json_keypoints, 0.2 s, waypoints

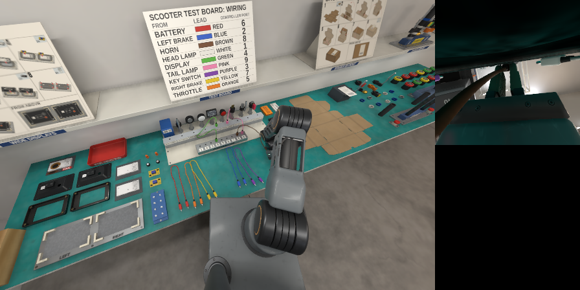R 394 -198 822, -70 -42 -57, 52 -86 0, 12. Base. Head 0 55. Camera 12 167 1559, 57 0 -82, 0 -100 0
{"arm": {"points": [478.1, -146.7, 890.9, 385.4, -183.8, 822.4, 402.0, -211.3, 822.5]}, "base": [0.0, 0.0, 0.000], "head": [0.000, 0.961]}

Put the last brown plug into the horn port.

{"arm": {"points": [477.2, -146.7, 892.6, 388.3, -189.1, 823.4, 398.6, -206.2, 823.5]}, "head": [-0.002, 0.959]}
